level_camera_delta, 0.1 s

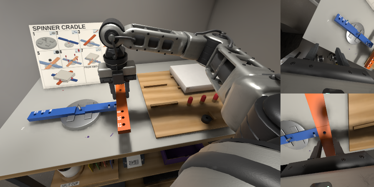R -71 299 347, 0 100 0, 98 0 18, 35. L -389 237 145, 3 94 34, 88 -19 44, 56. Base. Head -40 40. Camera 399, 0 65 76, 100 0 0

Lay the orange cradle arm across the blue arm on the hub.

R442502484500500501490 L500500500500500500500 B500500500 E501500
